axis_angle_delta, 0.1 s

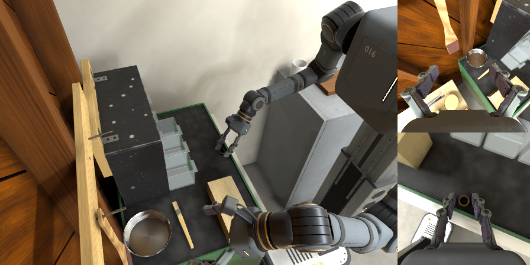R 432 -227 22, 61 25 -75, 37 -93 0, 37. L 678 193 319, 68 -43 -59, -55 -84 -2, 106. Camera 750 421 894, -21 -65 -73, -95 32 -1

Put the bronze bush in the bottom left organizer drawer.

right position: 0.0 0.0 0.0; gripper: 0.0
left position: 0.0 0.0 0.0
